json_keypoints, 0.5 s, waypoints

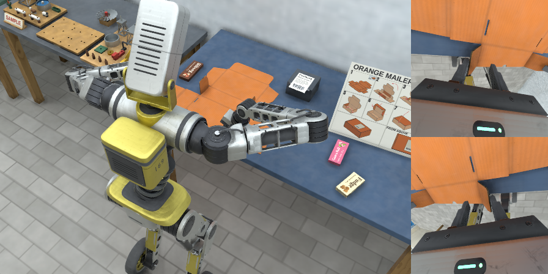R 332 -112 70, 2 37 -93, -5 -93 -37, 46. L 349 181 71, -2 -36 -93, -5 -93 36, 46. Base. Camera -628 -593 1285, 56 34 -75, 51 -86 -1
{"right": {"points": [328.8, -156.3, 182.0, 333.2, -81.8, 82.5, 329.8, -143.2, 58.3]}, "left": {"points": [350.6, 225.2, 182.5, 347.0, 150.8, 82.8, 350.2, 212.2, 58.7]}, "base": [0.0, 0.0, 0.000]}

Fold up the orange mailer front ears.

{"right": {"points": [331.3, -115.7, 183.8, 336.1, -28.3, 95.4, 332.9, -85.6, 63.0]}, "left": {"points": [348.2, 184.7, 183.8, 343.8, 97.0, 95.6, 346.9, 154.3, 63.2]}}
